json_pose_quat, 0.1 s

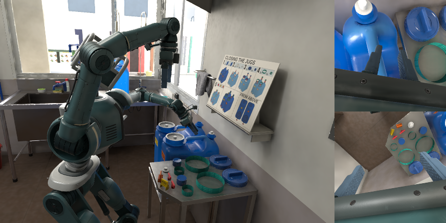R 352 -24 1316, 0 0 -100, 0 100 0, 110. L 500 389 938, 64 0 -77, -2 -100 -2, 32. Base. Camera 467 -880 1482, -12 94 -32, 99 14 6
{"right": {"position": [0.352, -0.024, 1.316], "rotation": [0.000, 0.000, -1.000, -0.001], "gripper": 0.110}, "left": {"position": [0.500, 0.389, 0.938], "rotation": [0.004, -0.940, 0.014, -0.342], "gripper": 0.032}, "base": [0.000, 0.000, 0.000]}

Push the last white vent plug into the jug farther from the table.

{"left": {"position": [0.465, 0.331, 0.925], "rotation": [-0.044, -0.930, 0.140, -0.336]}}
